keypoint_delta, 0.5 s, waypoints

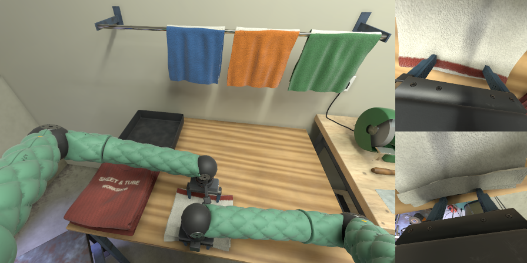R -2 737 220, 1 100 1, 99 0 -15, 69. L 26 732 396, 0 100 -1, -99 0 14, 110. Base. Head 0 41. Camera 1533, 0 66 75, 100 0 0

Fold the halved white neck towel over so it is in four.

R500502500500499500500499500 L503501520 E501500
